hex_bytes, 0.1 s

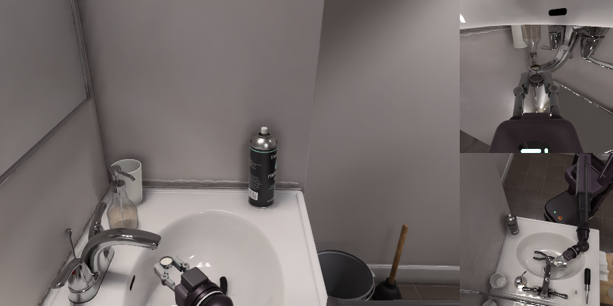R -113 501 519, -64 2 77, -77 0 -64, 22. Camera 1423, 0 46 89, 100 0 0

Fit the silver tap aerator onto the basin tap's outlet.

7E97FF7FF800800800FF2
